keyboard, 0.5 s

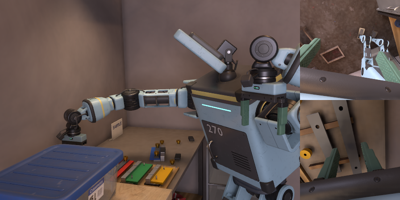R -380 525 1409, -1 100 0, -94 -1 33, 44. L 301 224 811, 1 100 0, -50 1 87, 110. Base. Camera 589, -1 17 98, 100 3 0

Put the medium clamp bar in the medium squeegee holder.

R> d5 f35 w13 i1
